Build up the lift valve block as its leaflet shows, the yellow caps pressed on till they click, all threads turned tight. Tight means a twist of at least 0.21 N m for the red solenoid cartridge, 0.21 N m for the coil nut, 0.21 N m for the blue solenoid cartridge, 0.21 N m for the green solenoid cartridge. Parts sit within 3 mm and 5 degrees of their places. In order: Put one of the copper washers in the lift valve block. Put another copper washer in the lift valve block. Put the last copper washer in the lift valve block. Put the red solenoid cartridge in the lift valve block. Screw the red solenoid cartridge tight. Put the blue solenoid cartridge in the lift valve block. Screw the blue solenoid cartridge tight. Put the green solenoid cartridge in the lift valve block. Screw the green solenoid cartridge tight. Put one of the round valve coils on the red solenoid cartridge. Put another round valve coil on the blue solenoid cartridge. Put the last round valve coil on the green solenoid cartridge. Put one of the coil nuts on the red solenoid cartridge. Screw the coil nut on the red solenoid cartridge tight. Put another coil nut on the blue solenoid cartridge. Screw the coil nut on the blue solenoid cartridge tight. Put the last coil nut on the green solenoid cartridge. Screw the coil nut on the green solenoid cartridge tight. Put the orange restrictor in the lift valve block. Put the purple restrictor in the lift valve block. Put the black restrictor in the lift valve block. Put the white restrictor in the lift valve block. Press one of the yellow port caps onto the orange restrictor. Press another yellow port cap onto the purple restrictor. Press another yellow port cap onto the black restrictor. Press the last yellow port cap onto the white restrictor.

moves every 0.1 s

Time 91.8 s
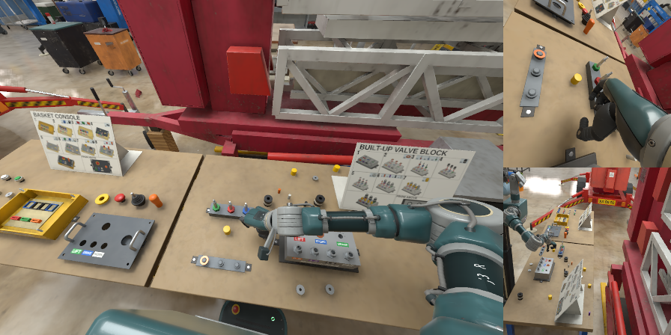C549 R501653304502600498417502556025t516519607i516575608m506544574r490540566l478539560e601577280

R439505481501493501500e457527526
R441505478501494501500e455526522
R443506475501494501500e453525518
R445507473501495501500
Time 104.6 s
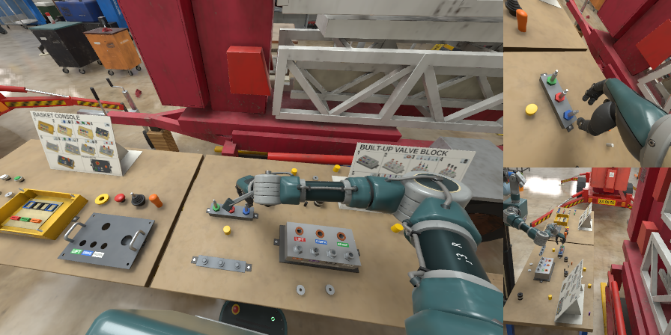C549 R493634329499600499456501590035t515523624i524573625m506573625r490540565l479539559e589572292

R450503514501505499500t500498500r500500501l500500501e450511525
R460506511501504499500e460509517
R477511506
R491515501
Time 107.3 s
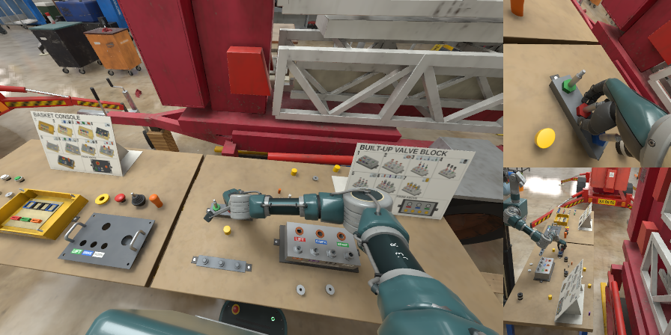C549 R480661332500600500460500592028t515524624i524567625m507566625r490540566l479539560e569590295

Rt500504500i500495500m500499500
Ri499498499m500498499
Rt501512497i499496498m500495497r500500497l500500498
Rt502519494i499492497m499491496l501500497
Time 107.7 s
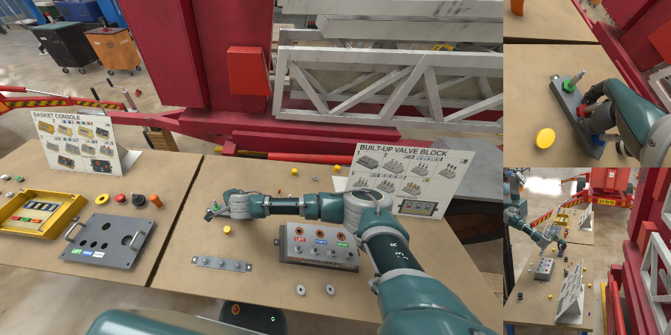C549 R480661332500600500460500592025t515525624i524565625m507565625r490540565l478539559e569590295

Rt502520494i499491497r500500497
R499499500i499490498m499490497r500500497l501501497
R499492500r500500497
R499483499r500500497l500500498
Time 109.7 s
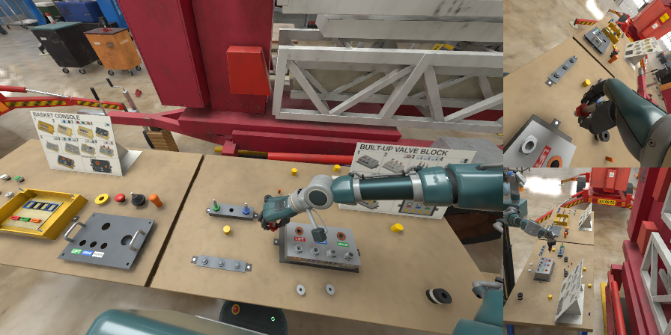C549 R521637305500600500400500500023t514526624i524564625m506564625r490543556l478542551e606543280

R524497496500482500500e522529475
R538497499500476499500e519524474
R548498501500472499500e514513479
R546501503499475500500
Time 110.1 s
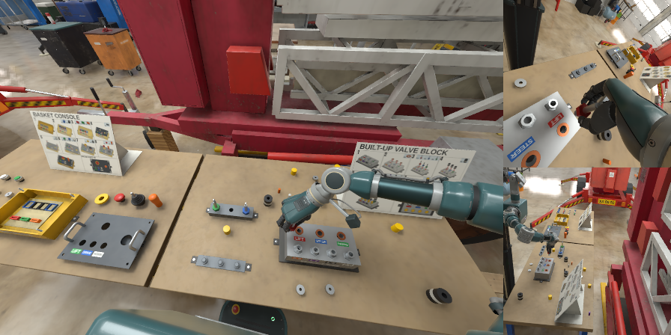C549 R538636305500600501406500465023t514526624i524564625m506564625r490543556l478542551e614552269

R535506505499482500500
R518512504500491499500
R505514501500497499500
R499508500500499499500
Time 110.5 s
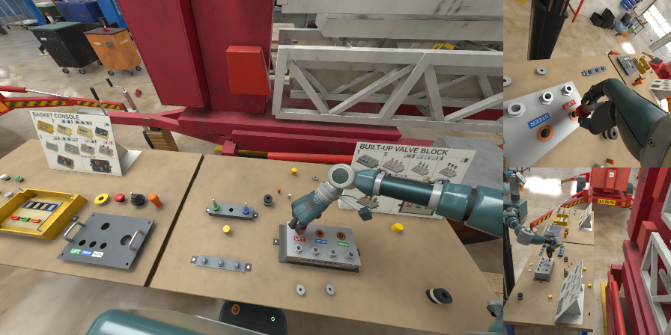C549 R545640306500600500411500454023t514526624i524564625m506564625r490543556l478542551e614555268

R499502499
hold
Rt503519494
R499500499
R498502500499500499500
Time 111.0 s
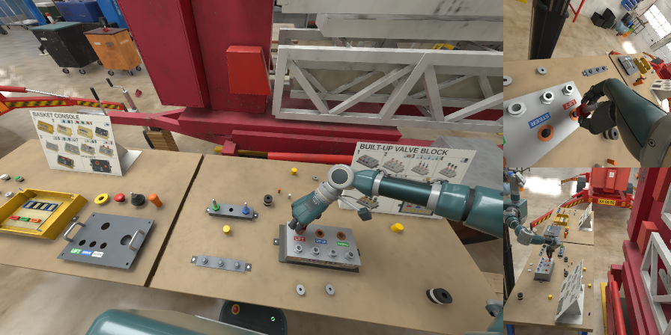C549 R545641306500600500411500454023t515526624i524564625m506564625r490543556l478542551e614556268

R498503500
R498504500499500500500
R499505499
R499505499
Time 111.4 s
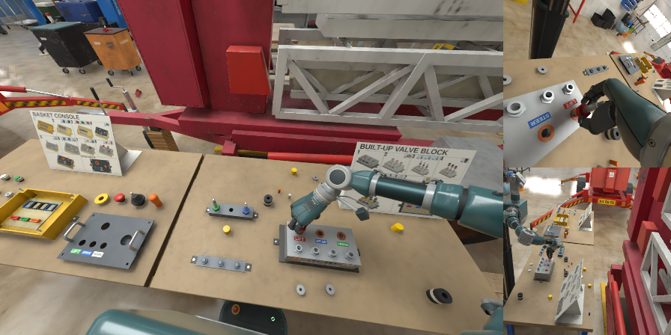C549 R545643306500600498411500454023t515526624i524564625m506564625r490543556l478542551e613557269

R499505499
R499505499
R499505499
R499505499
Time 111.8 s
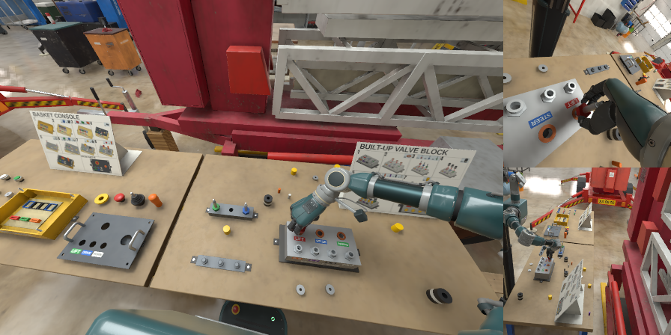C549 R545645306500600498411500454023t515526624i524564625m506564625r490543556l478542551e613558270

R499505499e499500501
R499505499e499500501
R499505499e499502501
R499506499e499504501
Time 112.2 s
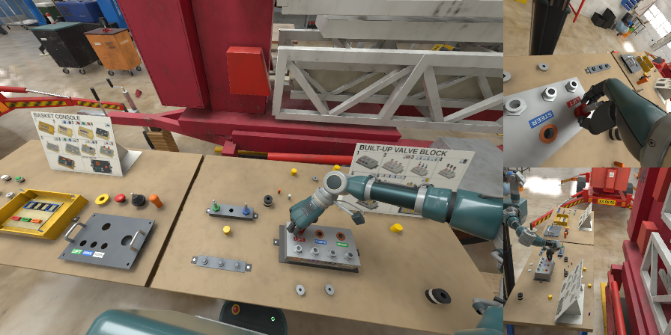C549 R545649306500600498411500454023t515526624i524564625m506564625r490543556l478542551e613560271

R499505500e499504501
R499503499e499502501
R499499499
hold
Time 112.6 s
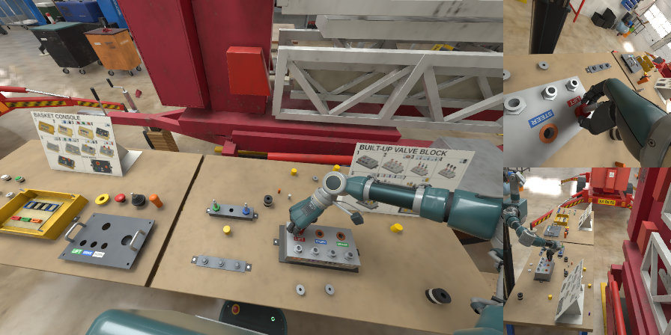C549 R545650306500600498411500454023t515526624i524564625m506564625r490543556l478542551e612560271

hold
hold
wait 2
R499499499500519500500t502523493i498488496m500490496
R500499500500539500500t503526491i497487495m500488495
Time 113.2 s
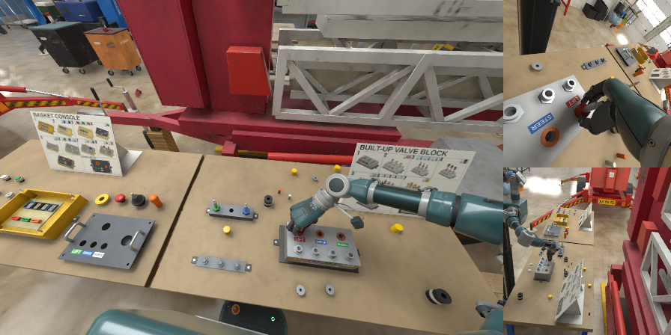C549 R545650306500600498404500471021t514527624i524564625m506562624r490543556l478542551e614560268

R500499498501547500500t503527491i497486495m500490496e518493468
R500500499501546500500t505526491
R500499499500538501500e508487484
R499499499500529501500t506524492i498487496m500490496
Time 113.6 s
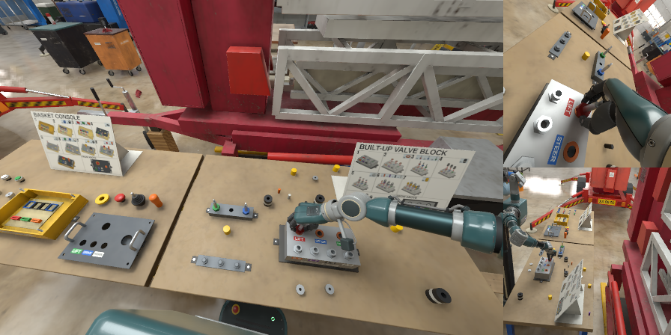C549 R545649307499600499405500531021t512528623i523564625m506563625r490543556l478542551e620556259

R499499499500524500500t506521493i498487496e504496490
R498499498500522500500t506520494i498488497m500492497
R498499498500514501500t505518495i498489497
Rt505517496m500493498
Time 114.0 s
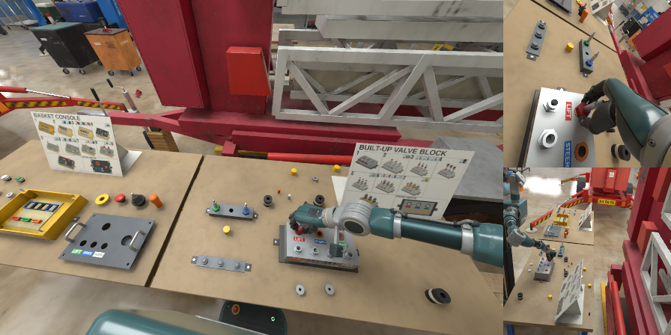C549 R546650307498600499416499554021t513528624i523565625m506563625r490543556l478542551e621556255

Rt505515496i499491497m500494498
R497499499500500499500t505513496m500495498
Rt505512497i499492498
hold
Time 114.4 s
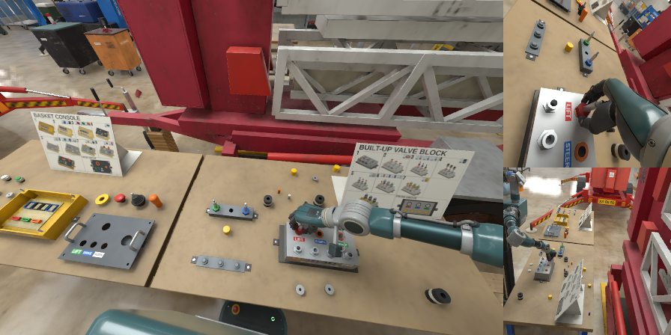C549 R545650307499600499416500554022t514527624i524564625m506563625r490543556l478542551e621556254

R498500498500498500500t503512497i499493498m500496499
R498500498500490500500t501504499i500498499m500499499e499497504
R498500498500481499500t500499500i500501500m500501500e498502505
R498500498500477499500i500501500m500501500e498510503
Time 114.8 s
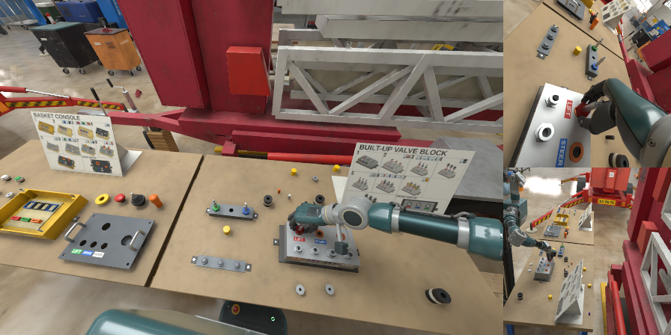C549 R546650307500600499407500537025t514526624i524566625m506564625r490543556l478542551e620556256

R497500498500476500500t500498500i500501500m500502500e498518501
R498500498500469500500t500498500i500502500m500503500e495522506
R498500498500457499500t500494500i500506500m500508500r500499501l500499501
R498500499500449499500t501495500i500506500m500508500r500499502l500500503
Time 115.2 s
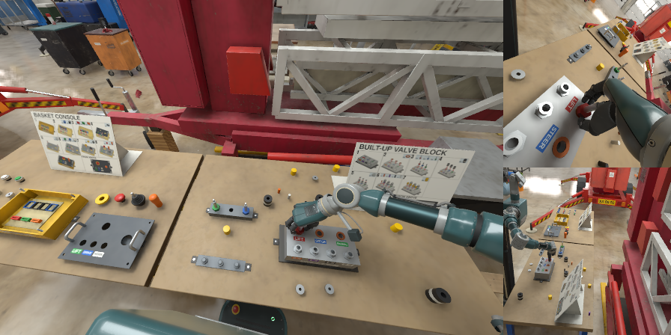C549 R545650306500600499401500485034t514521624i524570626m506570625r490542556l478541552e618563260

R499499500500447500500t501498500m500505500r500498506l500499504
R500499500500446500500m500501500r500499504e475504539
R499500499500446499500r500499507l501497504
R499500499500446498500l501498503e470497539
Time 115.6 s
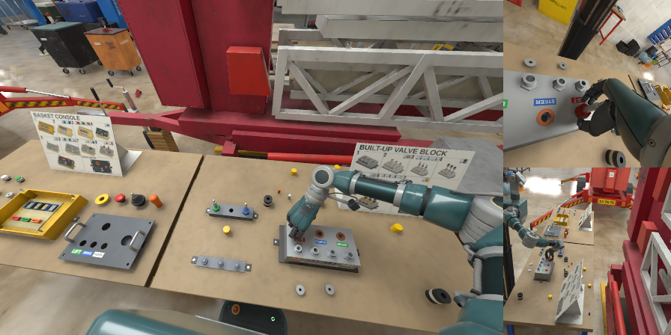C549 R545650306500600499442499419038t515521624i524573626m506573625r490541564l478539557e608566275

R500500499501446498500r500499503l501499503
R500499500501446498500r500500501
R500500499501446498500r500500501e471493528
R500500500501445498500t500505500i500494500m500495500
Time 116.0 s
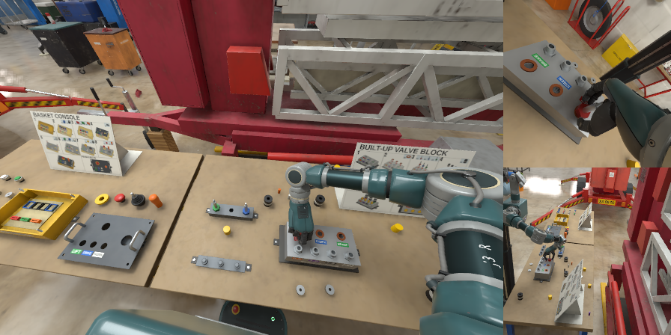C549 R545649305501600500518500402037t515521624i524573626m506573625r490540566l479539559e596564288

R500500500501445498500t500509500
R500500500501458498500t500504500i500494500m500495500
R500500500500480498500t500498500i500495500m500495500
R500500499500494499500t500501500i499498500m501500500
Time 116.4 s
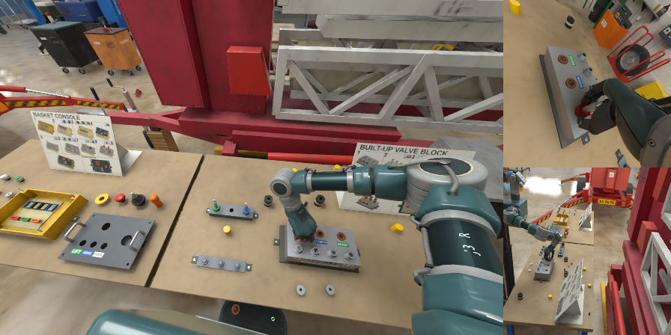C549 R546649305502600500562499421028t515523624i524566626m506566625r490540566l479539559e589562294

Rt500513497i499495498m500497498r500500499l500500499
Rt502524494i498491497m499493497r500500497l501500497
R499499500501513500500t501522494e503499498
R499499499501534500500t502522493i499490497m500494498r500500497l501501497
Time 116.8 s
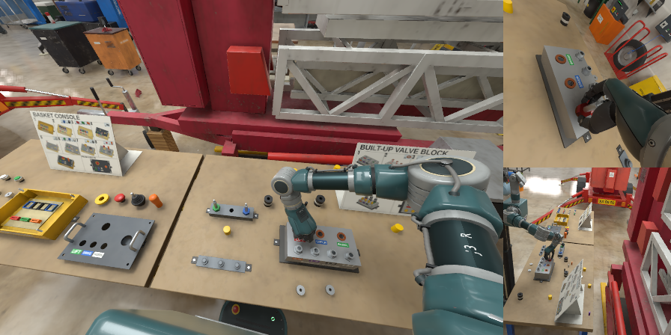C549 R546649306502600501551500414024t515527624i524566625m506565624r490540563l479539556e590562293

R499499499500549500500t502524492i498488496m500492497r500500497
R499499499500553501500t503525491i498487496m500491496l500501498e523508480
R499499499500554501500t503526491m500490496r500500497l500500498
R499499499500555501500l500501498e529502472
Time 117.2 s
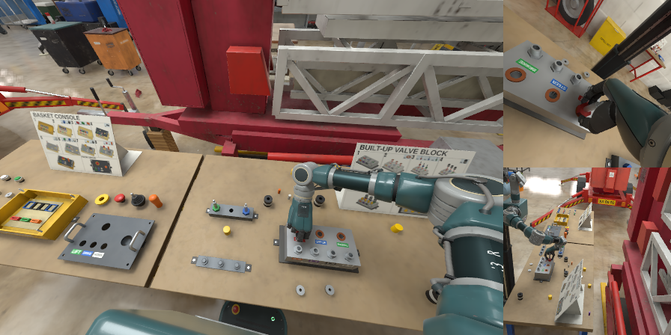C549 R546650306502600499476499403023t515527624i524565625m506565624r490540560l479540554e599565285

R499499499500555501500r500501497l500501498
R499499499500554500500
R499499499500554500500e529500461
R499499499501555501500r500501498l500501499
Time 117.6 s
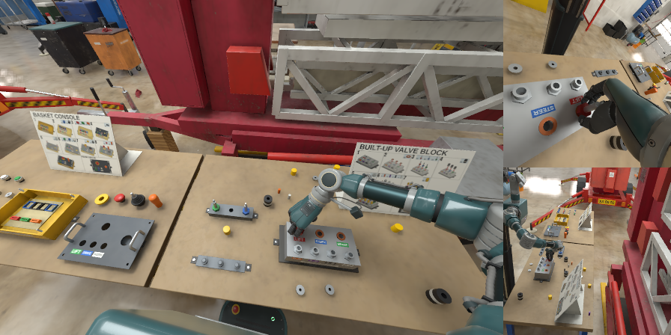C549 R545650306501600498413500450023t514528624i524565625m506565624r490541558l478541552e611566271

R499499499501555501500e525494458
R499499500501555501500
R499499500501549501500e515486471
R499499500501539501500
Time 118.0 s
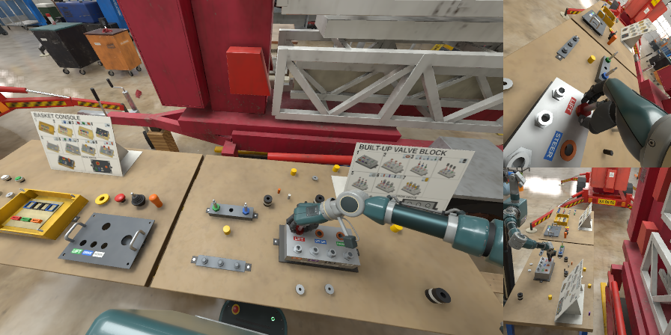C548 R546650307500600498403500522023t514528624i524566625m507565624r490542556l478542551e620562257

R499499500500531500500
R499499499500528501500t504522493i498489497m499491497r500501500e505502484
R498499500501512501500t501510498i499495499m500496499
R499499500501490500500t499500500i500501500m500501500r500499500
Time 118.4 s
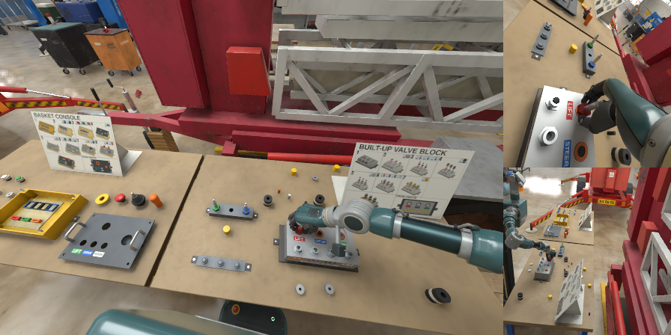C548 R546650307499600499411499547024t515527624i524566625m506565624r490543556l478542551e622561252

R498499500500476499500t499499500r500499500e496505509
R498499500500472499500t499499500i500501500m500502500e496513506
R498500499500463500500t499499500i500502500m500502500e492520512
R498500498500452500500t499497499i500504500m500504500
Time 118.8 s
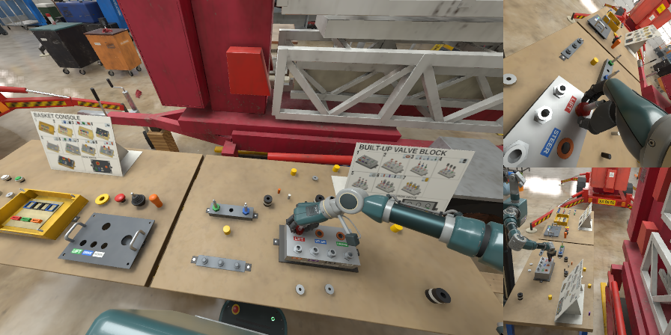C549 R546650307500600499400500499029t515525624i524569626m506568624r490542556l478542551e619565256

R497499498500447500500t500495500i500504500m500504501r500500503l501498502
R497499499500446499500t500496500m500504501r500499504l500499503e476506542
R498499498499445499500i499501500r500499507l500498506
R498499498499445499500
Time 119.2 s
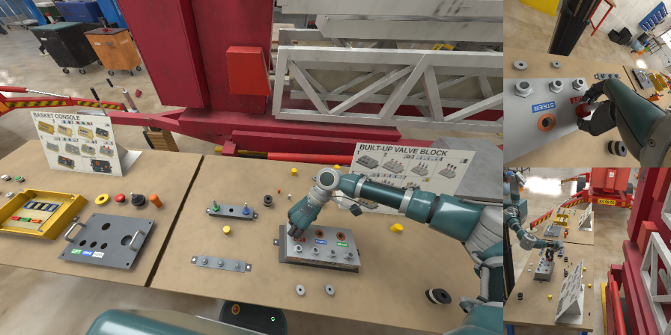C549 R545650306500600499431499428037t515521624i524572626m506572625r490540562l478540556e610568271

R499499498500446499500r500500504l500500503e470499538
R499499498500446498500l501500502
R499500498500445498500r500500502e470494532
R499500499500445498500t500502500i500498500m500498500l501499502e472488529
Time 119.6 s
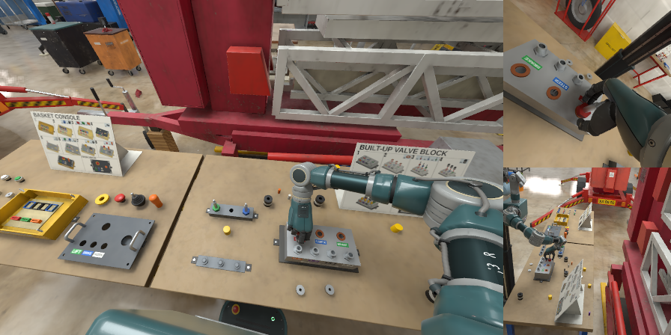C549 R545650306501600500504500400037t515520624i523572626m506572625r490540565l479539559e598568285

R500499499500446498500t500505500i500495500m500495500
R500499498500449498500i500495500m500495500e478489519
R500500498500482499500t500504500i500494500m500495500
R499499499500524499500t500501500i500499500m500499500
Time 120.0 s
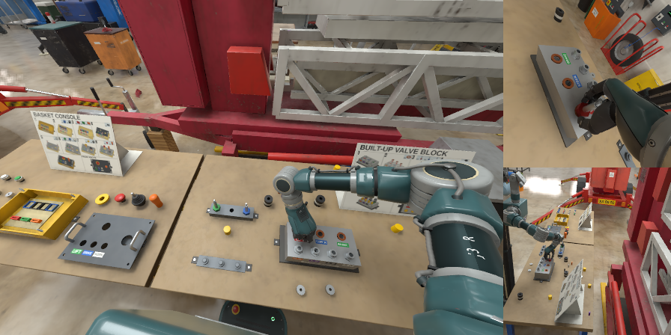C549 R546650306501600501546500411027t514525624i524566626m506566625r490540566l479539560e592563292

R500500500499548500500t501510498i500495498m500495498r500500499l500501499
R500500500499553500500t503521494i499490497m500491496r500500497l500500497e523507479
R500500499500554500500t504528491i498486496m499488495
R499500499500555500500t505527491r500500497l501500497e529504470
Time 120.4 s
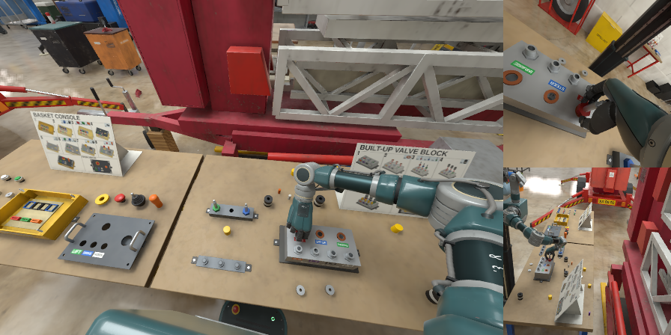C549 R546650306502600499470500405022t513527624i524565625m506564624r490540563l479539557e600567284

R499499498500555501500t505527491i498486496m499489496r500500497
R499499499500555501500m500489496l501501498e530499463
R499500499500555501500r500500497l500500498
R499500499501555501500t505526491i498487496m500490496l500500498
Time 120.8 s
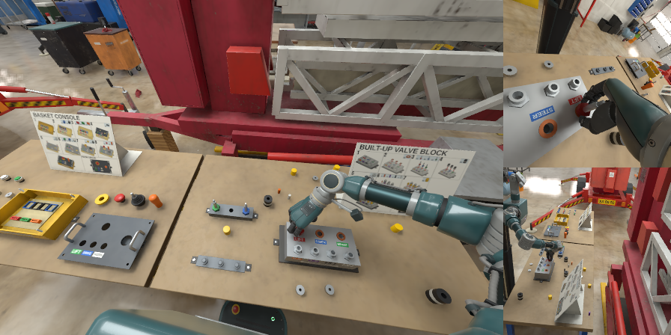C549 R545650306501600498410500456022t513527624i524565625m506563624r491540560l479539554e612567269

R500500498501554501500t505523492i498488496m500491496r499500497l500500498e524493458
R500500499500554501500t505521494m500492497l500501498
R499500499500547501500t505520494i498489497r500501498
R499499498500537501500l500501499
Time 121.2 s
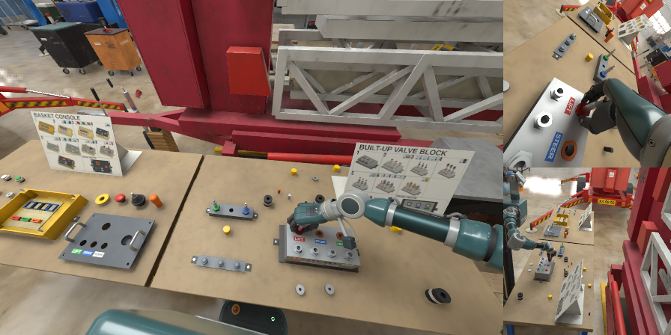C549 R546650307500600499403500526022t514527624i524566625m506564625r490541557l479540552e620564255

R498500498500531500500t503519494m500492497r500501499l500501499
R498500499500523500500t502513497i499492498m500495498e505503485
R498499498501501500500t500503500i500498500m500499500l500499500
R498500498501480500500t500499500i500501500m500501500r500499501l500499501
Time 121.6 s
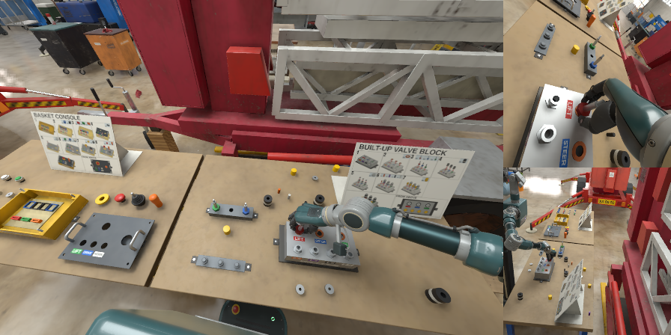C549 R546650307500600499409500542024t514527624i524567626m506565625r490541557l478540552e622564250

R498500499500471500500t500499500i500501500m500501500e495507511
R497500499500464500500t500498500i500502500m500502500
R498499498500454499500t500497500i500502500m500503500
R498499498500448499500t500495500i500505500m500506500r500500502l501500502
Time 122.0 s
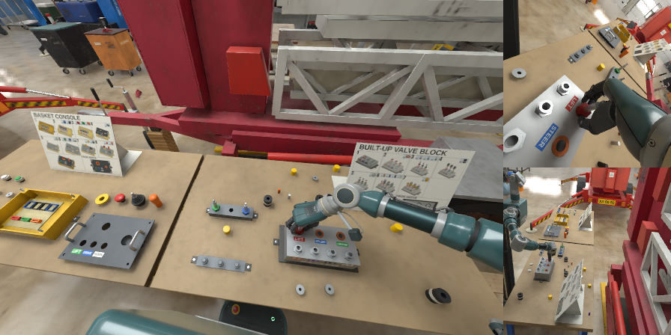C549 R545650306500600499401500483030t514524624i524569626m506568625r490540558l478540552e618567258

R498499499500446499500m500506500r500500504l501498503
R498500499500446499500m500504500r500499504l501499505e475504541
R498500499500446499500t501499500r500500502
R499499500500446499500r500500502l500500503e471500538
